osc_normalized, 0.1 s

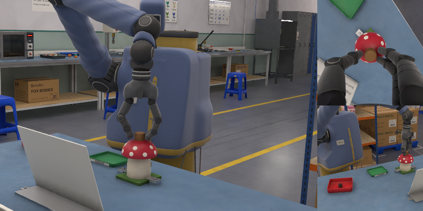R 633 230 958, 0 0 -100, -41 91 0, 39, tips 0 -32 177, 15 30 178, -15 30 178. Camera 1955 882 1309, -90 -40 -17, -41 91 3

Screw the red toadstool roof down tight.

[0.002, 0.004, 0.000, 0.005, -0.004, 0.303, 0.49, 0.000, 0.000, 0.000, 0.000, 0.000, 0.000, 0.000, 0.000, 0.000]
